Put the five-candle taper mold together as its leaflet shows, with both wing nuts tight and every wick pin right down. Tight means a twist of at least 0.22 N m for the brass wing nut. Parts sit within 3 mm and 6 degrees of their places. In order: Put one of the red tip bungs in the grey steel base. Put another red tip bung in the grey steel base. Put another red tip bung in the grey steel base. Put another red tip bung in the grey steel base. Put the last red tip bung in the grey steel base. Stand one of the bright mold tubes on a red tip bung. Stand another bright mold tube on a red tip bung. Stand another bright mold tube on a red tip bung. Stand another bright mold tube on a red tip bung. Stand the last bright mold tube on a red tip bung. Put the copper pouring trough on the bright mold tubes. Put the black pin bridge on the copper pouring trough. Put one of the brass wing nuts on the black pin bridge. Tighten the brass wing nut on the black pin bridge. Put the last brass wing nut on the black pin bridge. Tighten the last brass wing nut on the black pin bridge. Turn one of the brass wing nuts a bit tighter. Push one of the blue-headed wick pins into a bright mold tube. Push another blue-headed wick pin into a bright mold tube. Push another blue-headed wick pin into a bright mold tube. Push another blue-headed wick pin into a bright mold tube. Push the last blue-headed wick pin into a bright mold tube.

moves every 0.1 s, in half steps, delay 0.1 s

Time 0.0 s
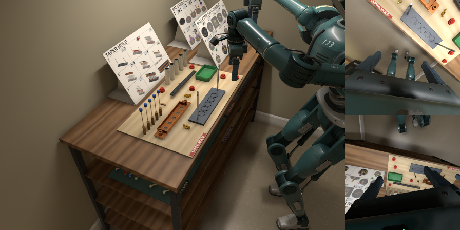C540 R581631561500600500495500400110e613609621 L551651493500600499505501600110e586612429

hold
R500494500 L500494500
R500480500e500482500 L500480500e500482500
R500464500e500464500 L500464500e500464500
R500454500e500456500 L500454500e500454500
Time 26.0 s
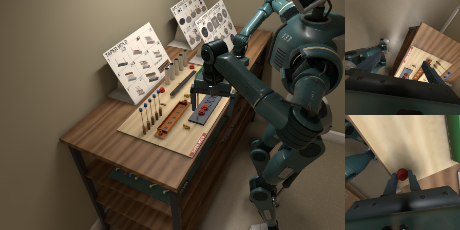C540 R576715581500600500426500568029e626630629 L524648427501600500404501529110e568615371

R492454491e500484502
R485432482e492480501
R476418470e476482500
R470410459e455480498
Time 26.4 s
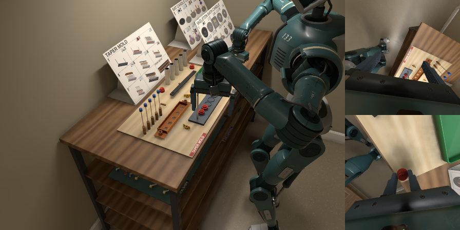C540 R574704579500600500426500568029e626627629 L524648427501600500404501529110e568615371

R465408453e444472494
R465408453
R463414450
R457422443
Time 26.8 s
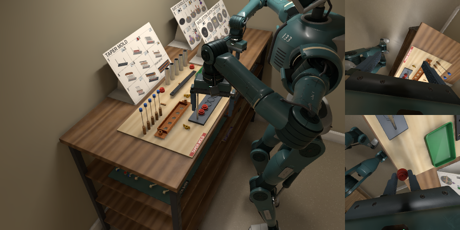C540 R566684569500600500426500568029e615621628 L524648427501600500404501529110e568615371

R447434432
R442448425
R439466419e401466447
R438482416
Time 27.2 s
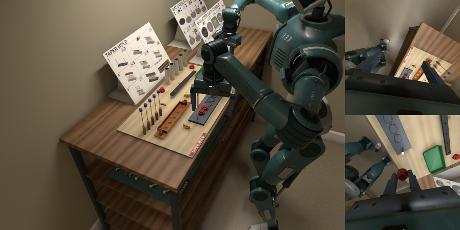C540 R555671554501600501426500568029e595614621 L524648427501600500404501529110e568615371

R438506416
R439530419
R445554429
R452572437
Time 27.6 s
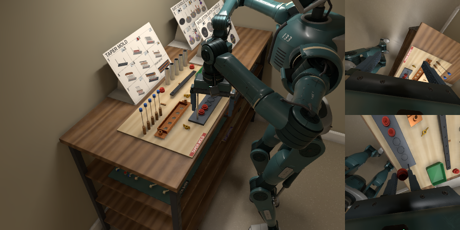C540 R542674536501600501427500568029e575612606 L524648427501600500404501529110e568615371

R456582445
R459588450
R469596461
R481600475
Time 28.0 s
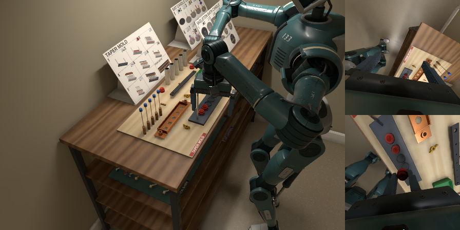C540 R533691524501600501426500568029e563621593 L524648427501600500404501529110e568615371

R490590490e490544479
R496572499e496530489
R500540502e499516496
Re503508504
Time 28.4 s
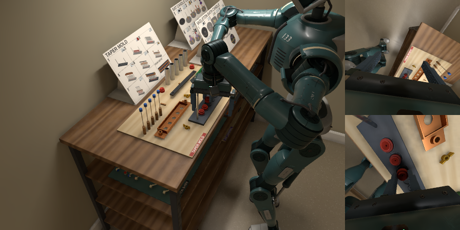C540 R531708521500600500426500568029e560630587 L524648427501600500404501529110e568615371

hold
hold
R498506502
R498512502502500498500
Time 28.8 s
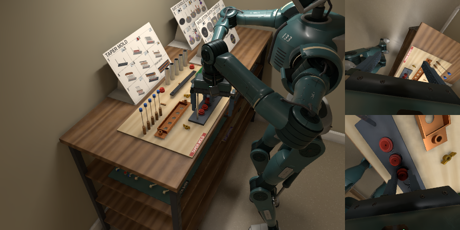C540 R531709521500600500426500568029e561631587 L524648427501600500404501529110e568615371

R500512502
R500510500
R500508500
R500506500
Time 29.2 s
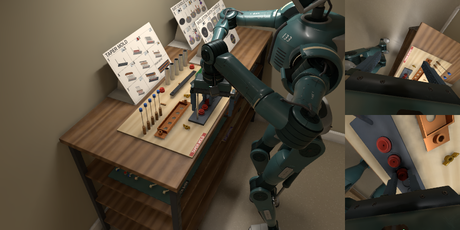C540 R531712522501600501426500568029e560632587 L524648427501600500404501529110e568615371

R500506500
R500506500
hold
hold
R500508500
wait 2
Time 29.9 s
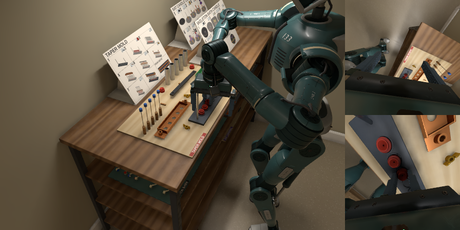C540 R531712522501600501426500568029e560633586 L524648427501600500404501529110e568615371

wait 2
R500508500500494500500
R500508500500490500500
R500506500500498500500
R498502500500508500500
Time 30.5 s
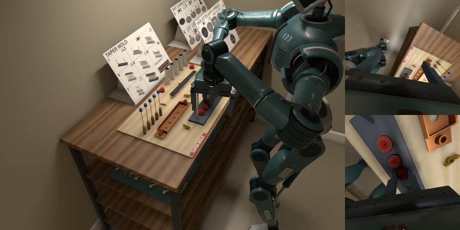C540 R531713521500600501424499565029e560633586 L524648427501600500404501529110e568615371

hold
R498502500
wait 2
R500500500
hold
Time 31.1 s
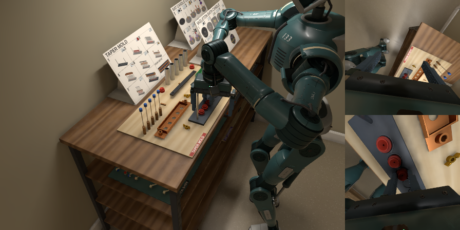C540 R531713521501600501426500567029e560633586 L524648427501600500404501529110e568615371

hold
hold
R500500500500500500515
R500500500500500500511
hold
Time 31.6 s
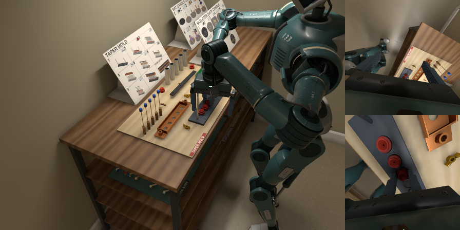C540 R531713521501600501426500567036e560633586 L524648427501600500404501529110e568615371

hold
R498492500
R498470502500502500500
R497452519500508500500
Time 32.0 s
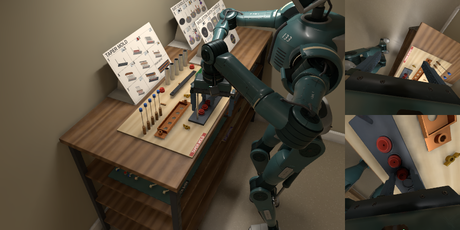C540 R531710522500600501427499568040e560632587 L524648427501600500404501529110e568615371

R491456554500520500500
R486468582500532500504
R485478596500538498500
R485484598500540500500
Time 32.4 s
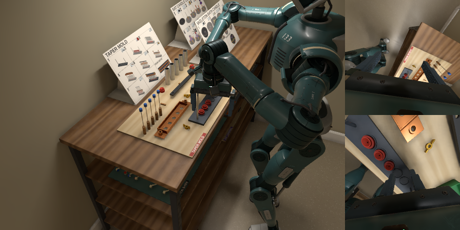C540 R528702537501600501442500582044e567627598 L524648427501600500404501529110e568615371

R483488600500540500500
R483492600500540500500
R483496600500540500500
R483498600500540500500e544492539
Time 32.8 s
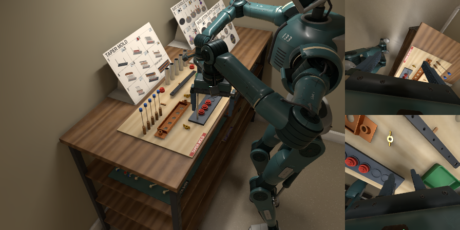C540 R525700559501600500470500595044e577626609 L524648427501600500404501529110e568615371

R483500600500542500500e538490532
R483502600500542500500
R483506600500540500500
R483508600500540502500
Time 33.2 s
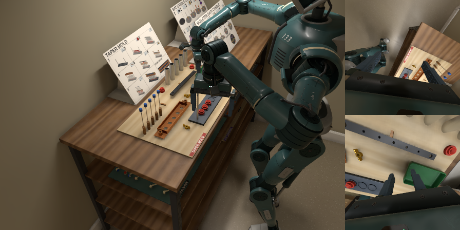C540 R521700578501600500497500600044e583625614 L524648427501600500404501529110e568615371

R483510600502540502500
R483512600502540500500
R485516598500540500500
R486518590500536502500
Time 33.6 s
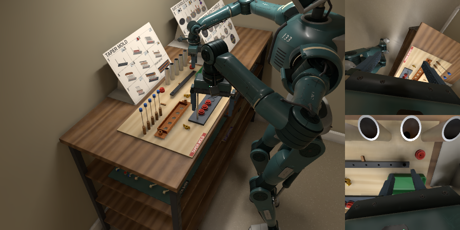C540 R517703600501600500527500596044e588627617 L524648427501600500404501529110e568615371

R487514575502530502500
R491510552502522500500
R496504525
hold
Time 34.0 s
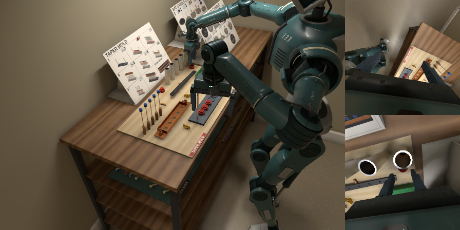C540 R515706615500600500546500589044e587630617 L524648427501600500404501529110e568615371

hold
R498512500
R498526500
R500538500
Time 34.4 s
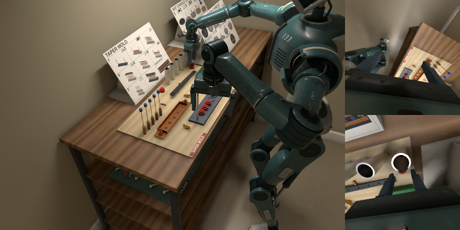C540 R515707615500600500546500589044e587630617 L524648427501600500404501529110e568615371

R500542500
R500532500
R500520500
hold
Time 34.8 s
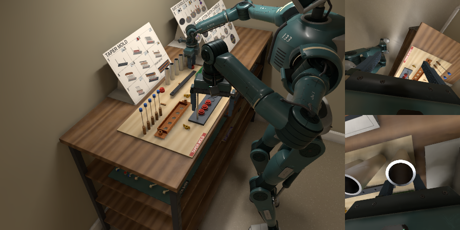C540 R515715615500600500546500589044e586634615 L524648427501600500404501529110e568615371

R500502500
R500500500500500502474
hold
R500500500
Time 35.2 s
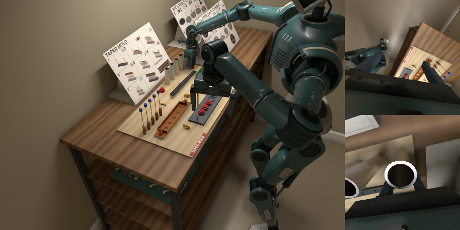C540 R515715615499600500546500589038e586634615 L524648427501600500404501529110e568615371

hold
hold
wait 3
R500492500
R501484496500498500500
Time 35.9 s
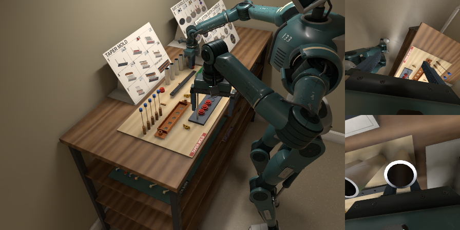C540 R515715615499600500546500589028e586634615 L524648427501600500404501529110e568615371

R506472477500490500500
R510462454500480500500
R514452432500472500500e512466510
R520448419500468500500
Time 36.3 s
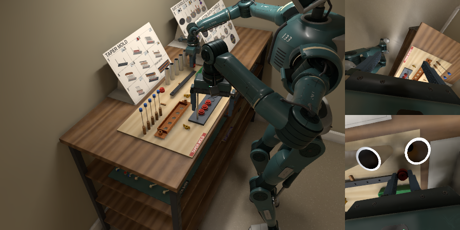C540 R517707606499600501534500594028e589629618 L524648427501600500404501529110e568615371

R521448411500464500500
R523452411500462498500
R522458407500462498500
R522464405500462498500
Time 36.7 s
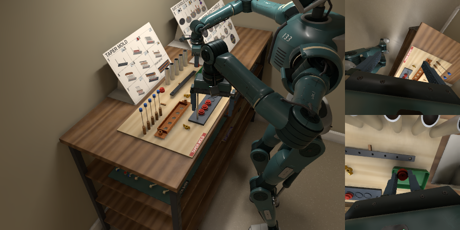C540 R521697589499600501510499600028e589625618 L524648427501600500404501529110e568615371

R523470402498460498500
R523474400498458500500
R523482400500458500500
R523488400500460498500e458488467
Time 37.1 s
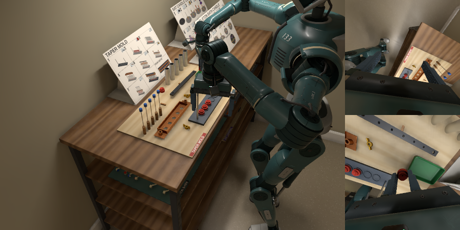C540 R527691567499600500479500598028e585622616 L524648427501600500404501529110e568615371

R523494398500460498500
R525502398500458500500
R525512400498458500500
R524526404498460500500
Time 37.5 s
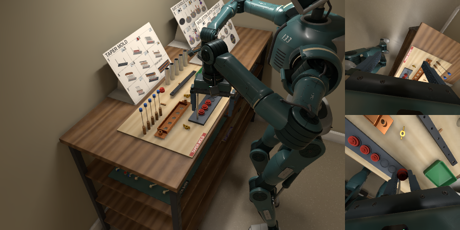C540 R533691543499600500447500585028e573621605 L524648427501600500404501529110e568616371

R517550424500468500500
R513570445500478500500
R507574472498490500500
R503562491
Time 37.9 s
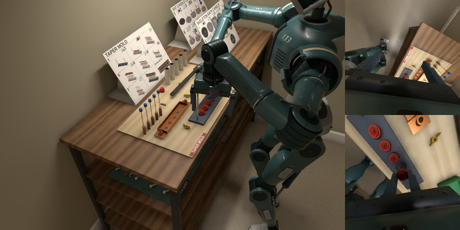C540 R536703530500600500433500574028e567627598 L524648427501600500404501529110e568616371

R500536500
R500512502500500500500
hold
hold
R498504500
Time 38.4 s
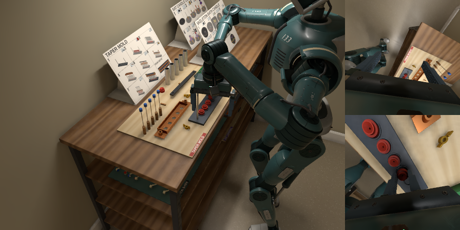C540 R536709530499600499433500574028e566632596 L524648427501600500404501529110e568616371

R498510500
R500512500502500498500
R500510500
R500508498500500500500
